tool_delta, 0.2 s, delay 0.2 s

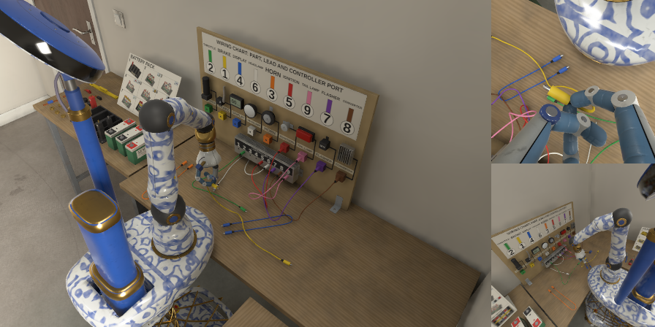R -121 1043 1060, 8 95 -29, -69 26 67, 14, tips 0 28 102, 8 0 133, -8 0 133. Base. Camera 1236, 0 66 75, 100 -1 0

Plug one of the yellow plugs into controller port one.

R459594467509488439486t500500500i486499491m513499492 B500500500
